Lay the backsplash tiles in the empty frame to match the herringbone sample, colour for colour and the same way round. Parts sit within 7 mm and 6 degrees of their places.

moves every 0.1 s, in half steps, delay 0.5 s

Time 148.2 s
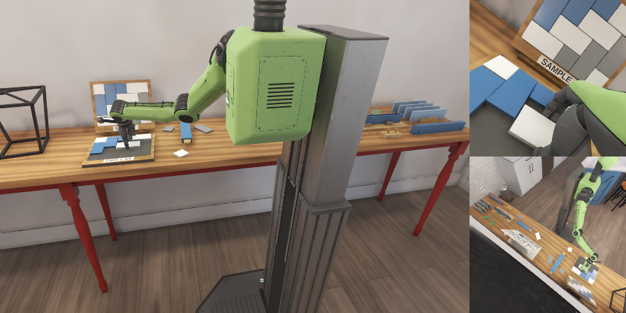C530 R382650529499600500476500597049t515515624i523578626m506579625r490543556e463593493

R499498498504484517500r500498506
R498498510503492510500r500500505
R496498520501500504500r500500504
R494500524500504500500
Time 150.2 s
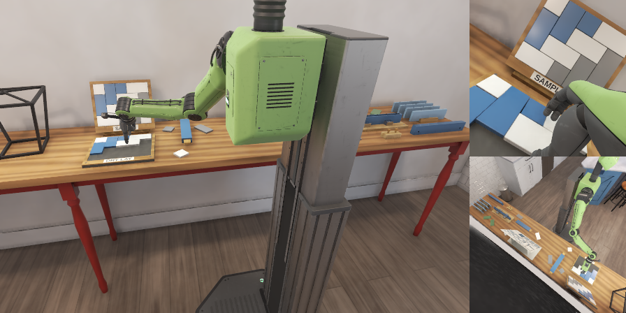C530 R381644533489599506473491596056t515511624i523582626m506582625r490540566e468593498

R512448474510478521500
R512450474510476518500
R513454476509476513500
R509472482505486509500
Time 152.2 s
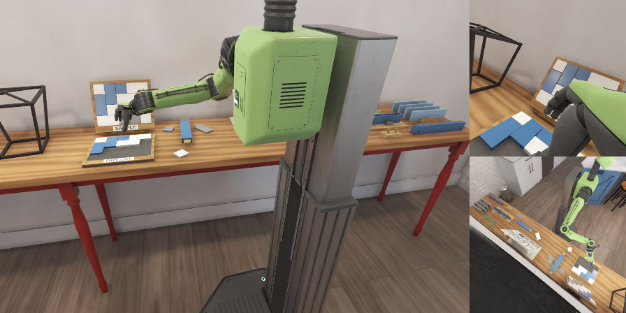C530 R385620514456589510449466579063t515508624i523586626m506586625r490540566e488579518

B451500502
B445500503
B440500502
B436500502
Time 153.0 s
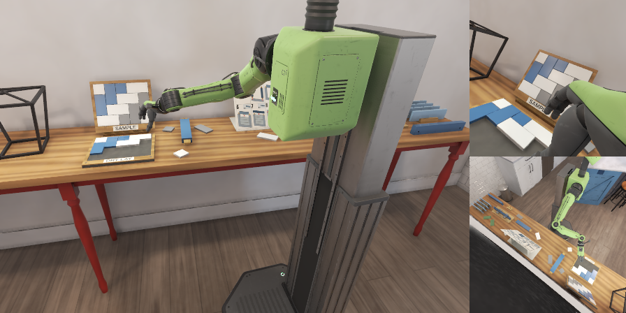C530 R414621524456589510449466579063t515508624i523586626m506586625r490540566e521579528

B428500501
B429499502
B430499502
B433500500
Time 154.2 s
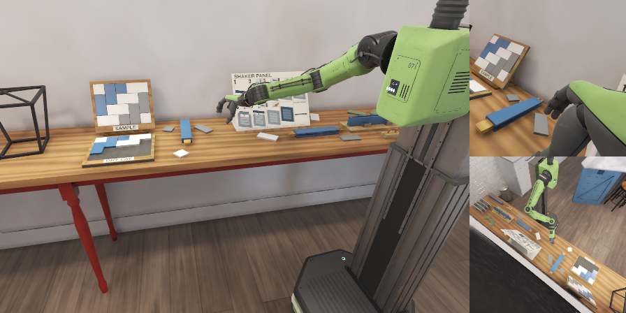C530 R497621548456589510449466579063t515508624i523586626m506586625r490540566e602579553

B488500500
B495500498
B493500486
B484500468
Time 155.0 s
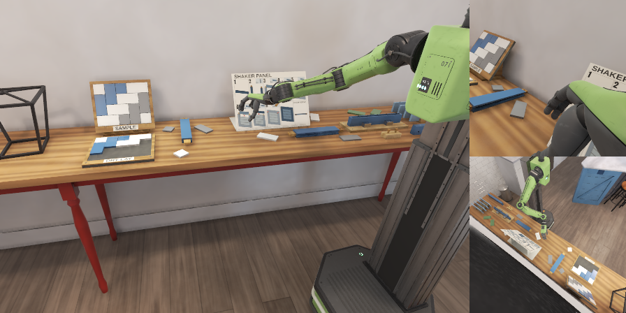C530 R517621555456589510448466579063t515508624i523586626m506586625r490540566e621579560

B477501457
B487500475
hold
R492502496
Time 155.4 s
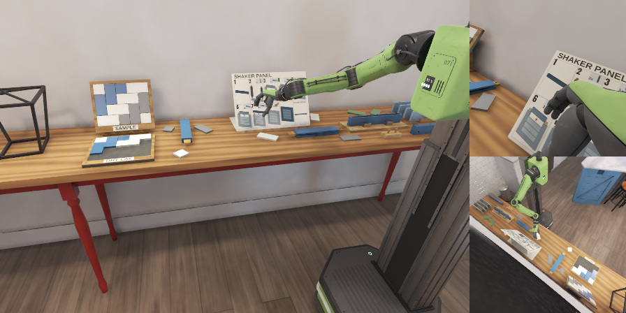C530 R545621580458589516461466585063t515508624i523586626m506586625r490540566e651579570

hold
hold
hold
R503498500
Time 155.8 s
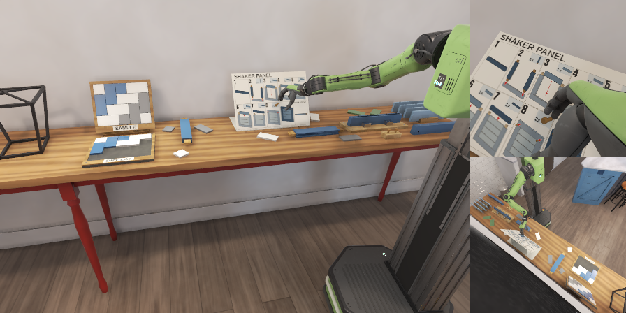C530 R568621595459589521470466589063t515508624i523586626m506586625r490540566e668579573

hold
hold
R500504500
R502514499e500514500
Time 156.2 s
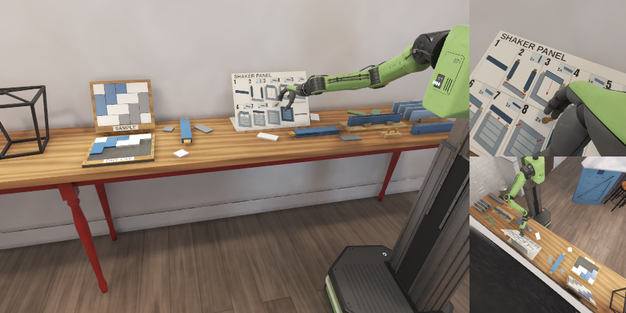C530 R566621594460589520470466589063t515508624i523586626m506586625r490540566e667579572

R500526500e500528500
R499528498e500530500
R499516498
hold
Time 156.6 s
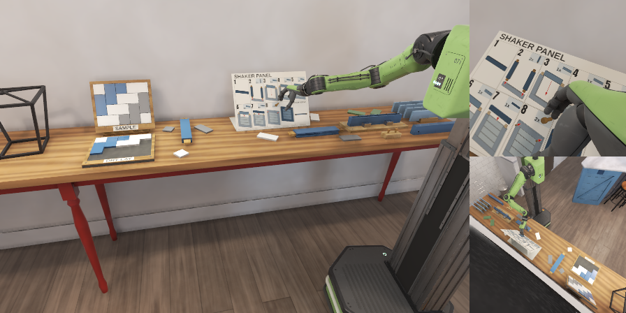C530 R566621594460589520470466589063t515508624i523586626m506586625r490540566e667579572

hold
R500500500
hold
hold
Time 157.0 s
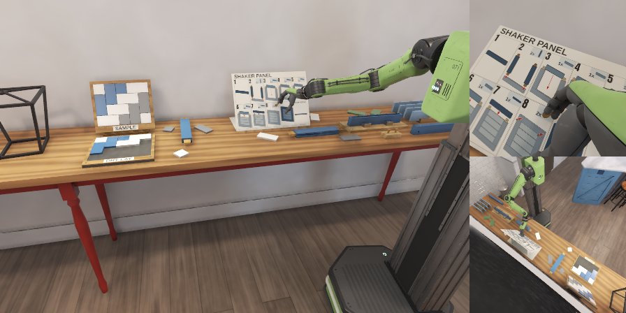C530 R566626594460589520470466589063t515508624i523586626m506586625r490540566e667584572

R493502504501488502500
R484504509505474503500
R482504510507464505500
R482506507505462503500
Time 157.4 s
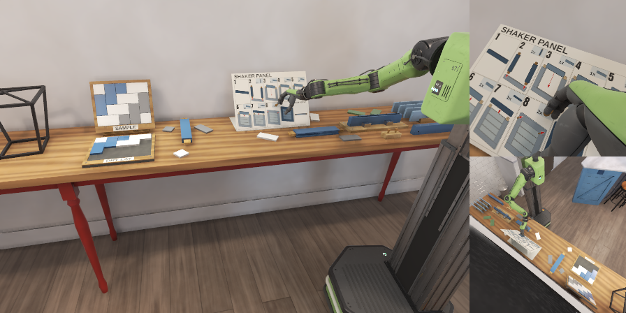C530 R566626594460589520470466589063t515508624i523586626m506586625r490540566e667584572

R486504502504462502500
R489504496501462502500
R494504492501462502500
R495504488500462500500
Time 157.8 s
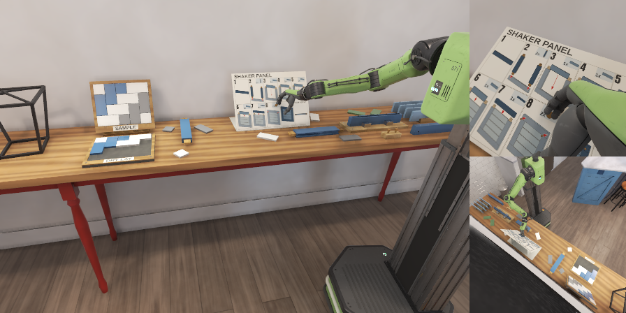C530 R564626595456588517460464584063t515508624i523586626m506586625r490540566e669580575

R500504484499462498500
R503504482497462497500
R507502481496462498500
R512502477495462497500
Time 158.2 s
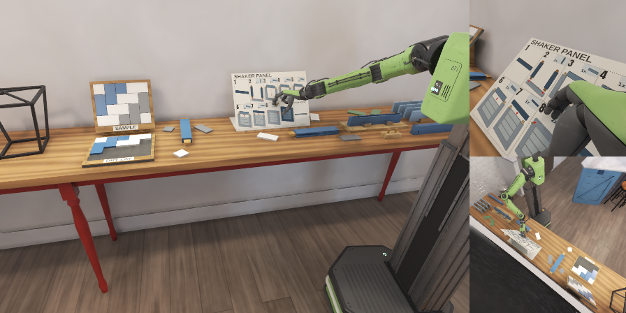C530 R561628595452587506438461568063t515508624i523586626m506586625r490540566e670571579

R519502476493462495500
R523504475492462494500
R527504477492462494500
R533504477491464492500
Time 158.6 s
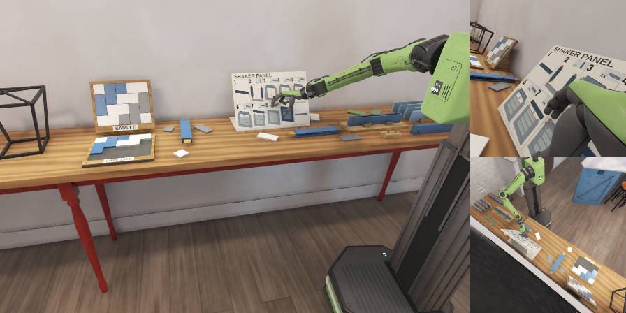C530 R561629591453588492421462549063t515508624i523586626m506586625r490540566e669564581

R542504478489464491500
R548502480489464491500
R555502485488464489500
R565502490487466488500
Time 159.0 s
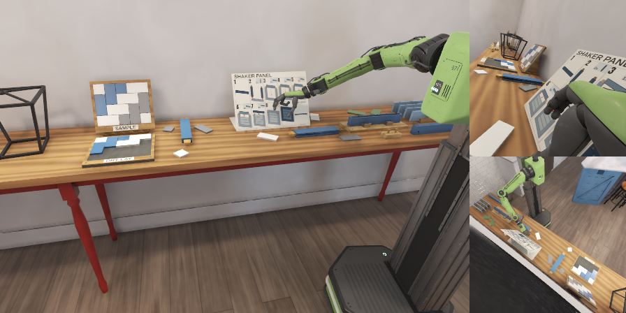C530 R566629586461589475409467526063t515508624i523586626m506586625r490540566e668558583

R576506503487468488500
R590506516488470486500
R592506535491476487500
R591506551497484487500
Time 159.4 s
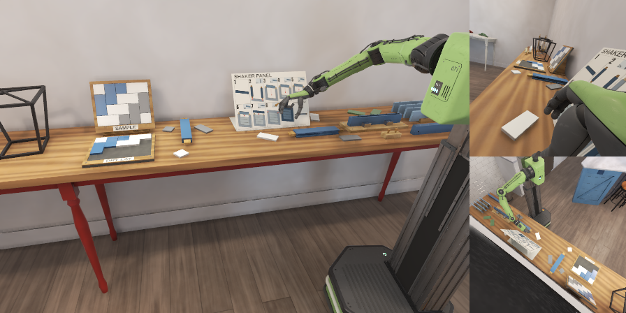C530 R575630581475588460403474503063t515508624i523586626m506586625r490540566e666553584

R583510566504494489500
R575512576510502494500
R569514581515508496500
R567516582517512496500
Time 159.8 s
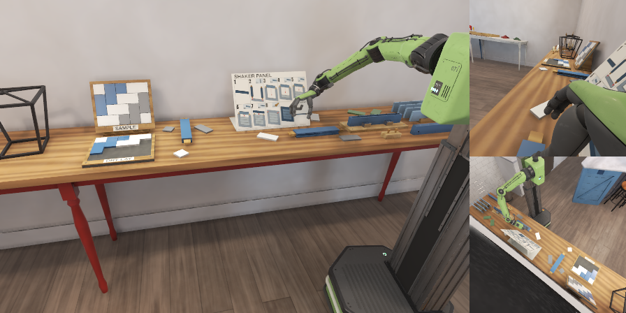C530 R593631582494586449403483483063t515508624i523586626m506586625r490540566e666551584

R566516583522514495500
R566516583523516496500
R567516582526516496500
R569518578525518495500
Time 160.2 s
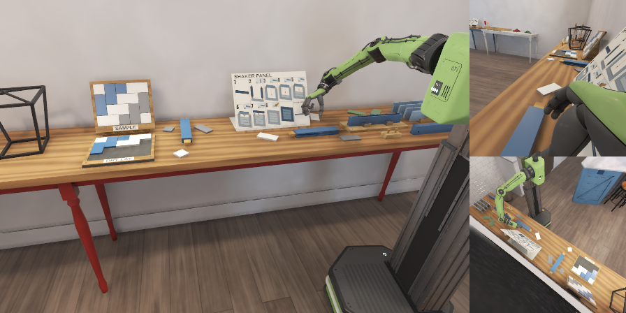C530 R610634597500588452403489480063t515508624i523586626m506586625r490540566e669552584

R573516574525518495500
R576514572525518492500
R571512563522516492500
R563510549519514494500
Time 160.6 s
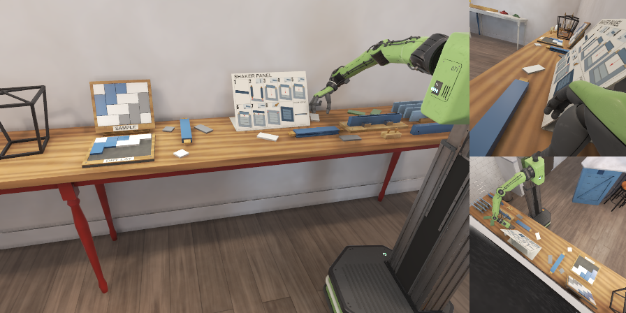C530 R624637616498594466401494490063t515508624i523586626m506586625r490540566e673556583

R543506532513508497500
R517502514506504498500
hold
hold
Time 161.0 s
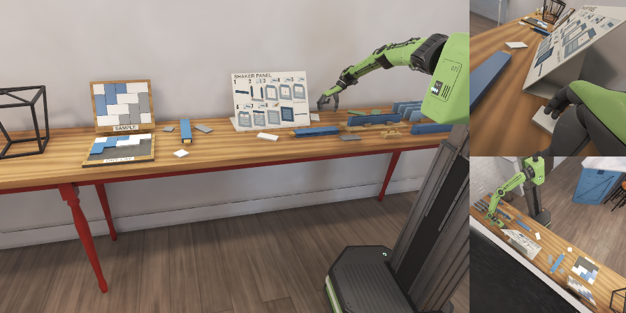C530 R640641632499599483400500502063t515508624i523586626m506586625r490540566e679559582

hold
hold
hold
R499500498
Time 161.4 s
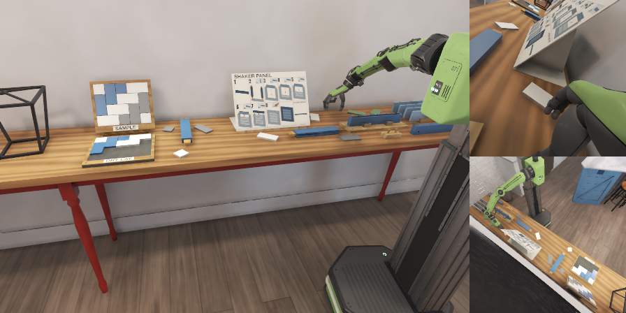C530 R648642638501600491400501508063t515508624i523586626m506586625r490540566e680560582

hold
hold
R499498498
B506500500
B520500500
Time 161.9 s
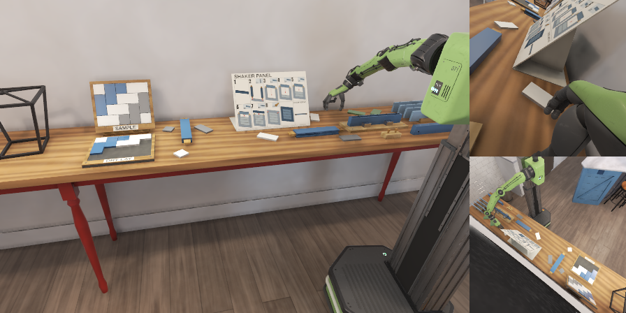C530 R647642638501600491400501508063t515508624i523586626m506586625r490540566e680560582

B533500501
B536500503
B527500504
hold
hold
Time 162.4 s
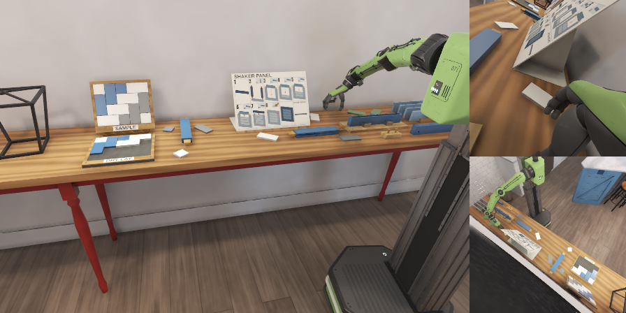C530 R647642638500600491400501508063t515508624i523586626m506586625r490540566e677560582

hold
hold
hold
hold
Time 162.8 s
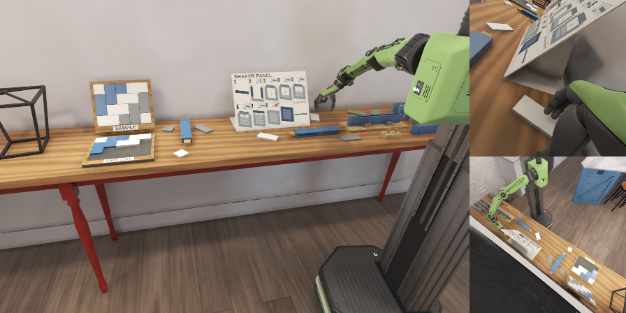C530 R631642637501600491400502508063t515508624i523586626m506586625r490540566e665560581

hold
R476512494501504502500
R448528489503508500500
R439532486506510500500
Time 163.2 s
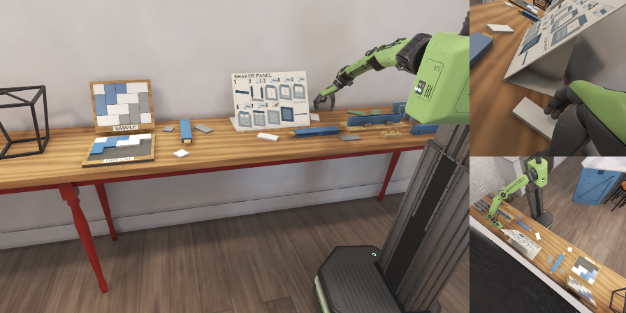C530 R633642637501600491400501507063t515508624i523586626m506586625r490540566e666560581

R451532489507508499500
R474532491510506502500
R490532495510506502500
R499520498507504502500
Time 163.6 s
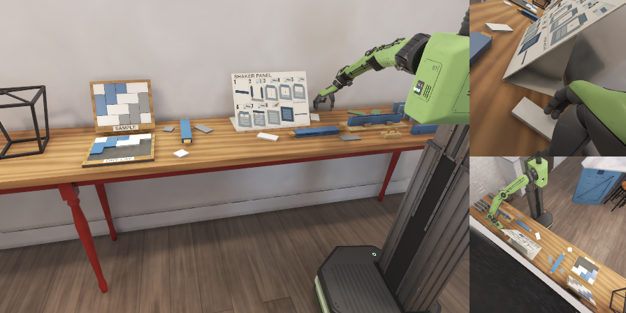C530 R630644637500600491400501510063t515508624i523586626m506586625r490540566e665559581

hold
R499500498
hold
Rt500505500i500497500m500496500
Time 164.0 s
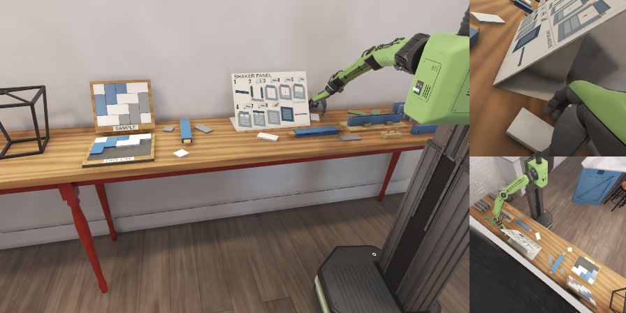C530 R621651635499600497401500515063t515508624i523586626m506586625r490540566e665560581

R500502500t500512500i500489500m500488500
R500504500t500512500i500489500m500488500
R500504500501500502500t500502500i500500499m500499500
Rt500506499i500501499m500500499r500500499
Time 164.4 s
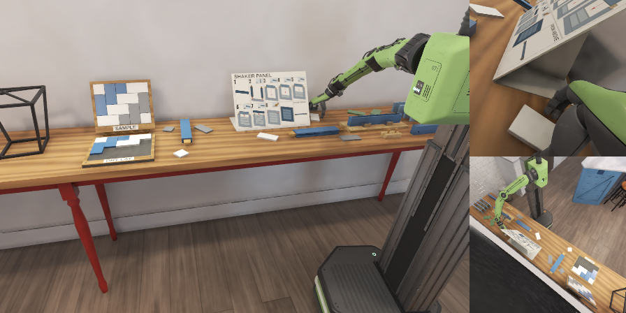C530 R621653635499600499401499516063t515508624i523586626m506586625r490540566e666561581

R502504499t500512498i500497499m500497498r500500497
Rt500514498i500494500m500494498
Rr500500497
R499500498t500514498i499493500m500492499r500500497
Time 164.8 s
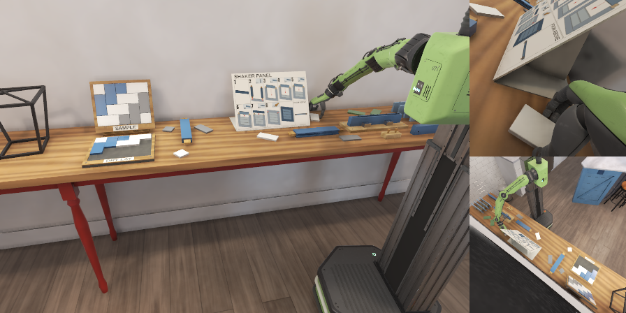C530 R621653635499600499401499516047t515515625i523577626m506577626r490540566e666562581

R498488501496500498500r500500497
R501470502490496498500t501515498r500500497
R514450507485492497500r500501497
R523440509485490497500
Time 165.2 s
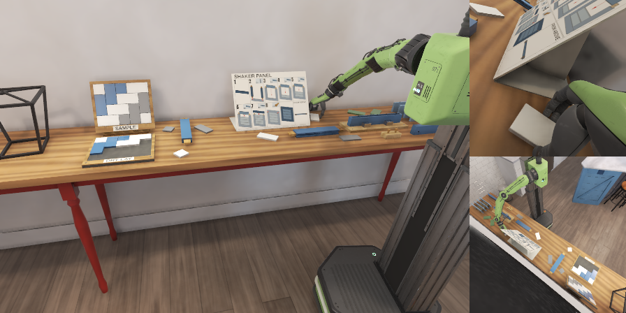C530 R621653635499600499401499516046t515517624i524578625m506578625r490540563e666562581

R518458506
R507484502i500493499r500501498
hold
hold
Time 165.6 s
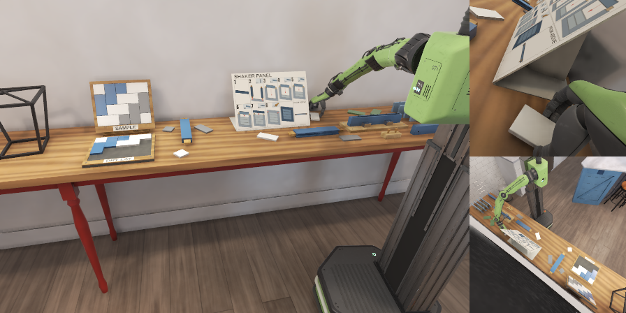C530 R621649635500600495401501514045t515517624i523578626m506577625r490540559e664559582

R502500499r500501499 B496500501
R502500499500500500500 B483500501
B468500500
R508496501 B456500498
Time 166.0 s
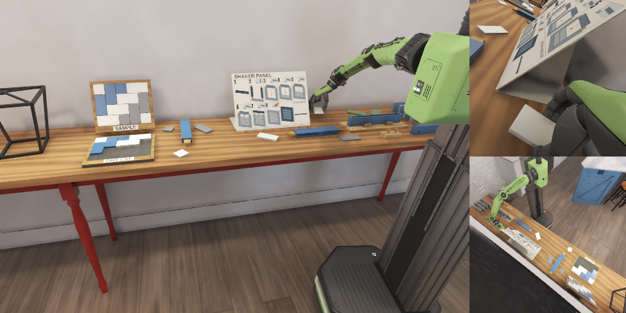C530 R624642636501599489401502511045t515517624i523577626m506577625r490542557e663557582

B452500498
B457500498
B470500499
B487500499
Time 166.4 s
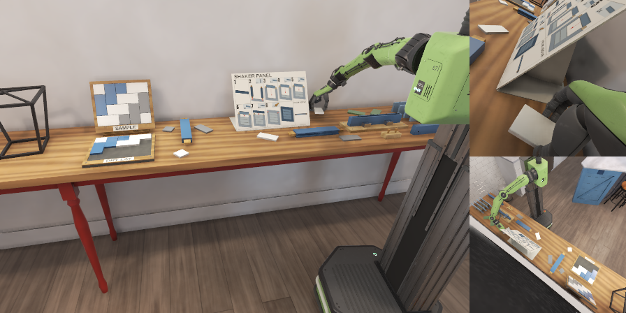C530 R627643636502599489401503510045t515517624i524577626m507577625r490543555e669557582

hold
hold
Rt502514498
hold
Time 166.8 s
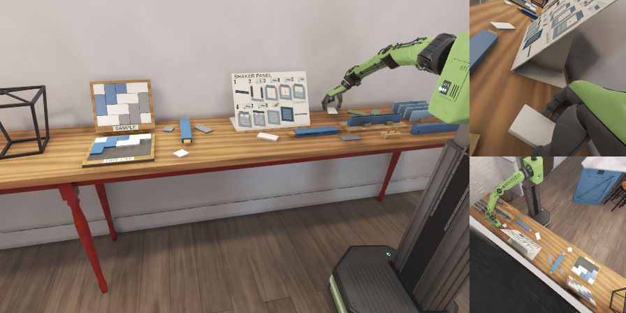C530 R649642637501599489401502511045t515517624i524577626m507577625r490543555e687558583

hold
hold
R499500498
hold
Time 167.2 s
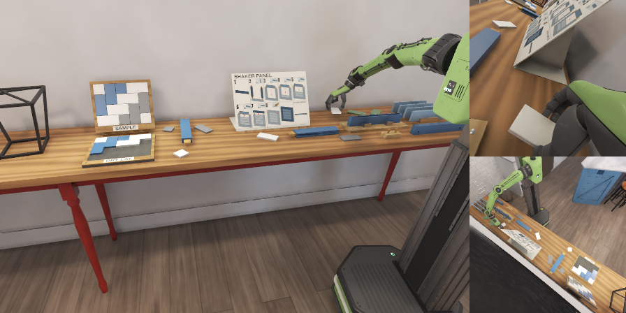C530 R649642637501599489401502511045t515517624i524577626m507577625r490543555e688558583

hold
R472496474493494504500
R442494447484488506500
R425492430481484506500
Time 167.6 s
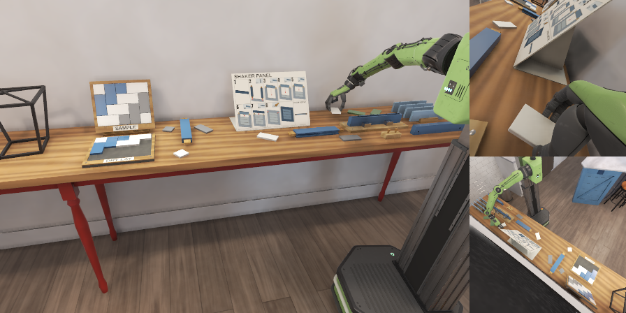C530 R649642637501599489401502511045t516517624i524577626m507577625r490543555e688558583

R427490423478484505500
R430490418478484505500
R436488415478484505500
R441488411478484505500
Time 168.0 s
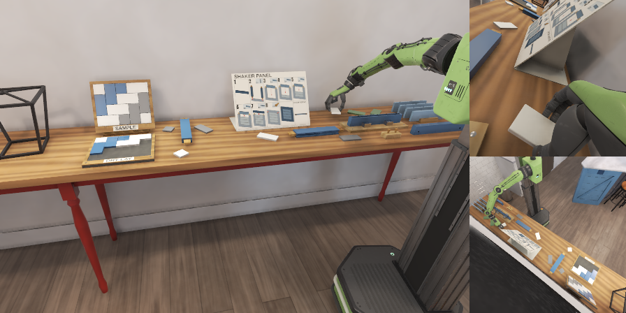C530 R646642634500599485400501508045t516517624i524577626m507577625r490543555e686557584

R444488409477484504500
R448488408477486504500
R451488405480488504500
R453488404481490506500
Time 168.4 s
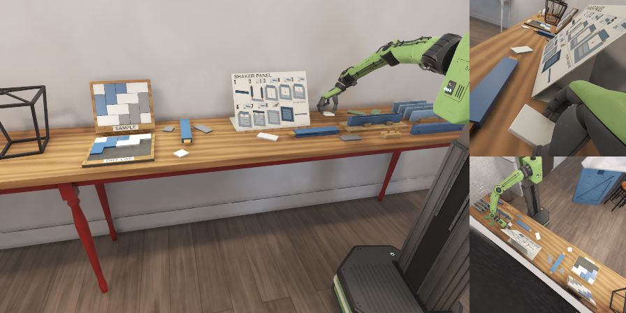C530 R630641616499595470400498495045t516517624i524577626m507577625r490543555e682553584

R454488403483492504500
R451488405485496504500
R448490408488500508500
R440490414493508511500
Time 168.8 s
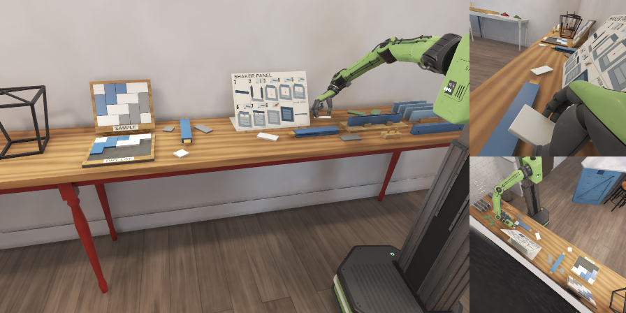C530 R618638596501589455401493485045t516517624i524577626m507577625r490543555e678551585

R434492422498518513500
R431492443503528513500
R432494466506534513500
R440496488509536511500
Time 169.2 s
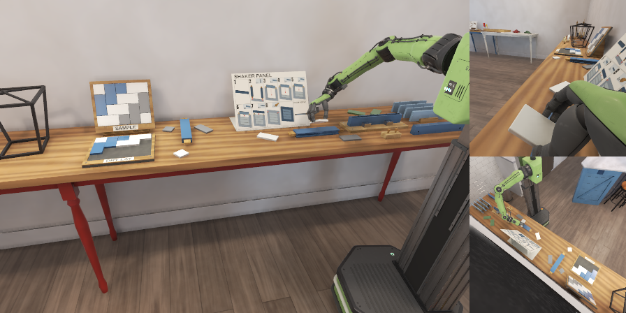C530 R608636575501583445402488481045t516517624i524577626m507577625r490543555e677551585

R447498503511536509500
R455498515511538509500
R462500520511538507500
R468500524508538504500
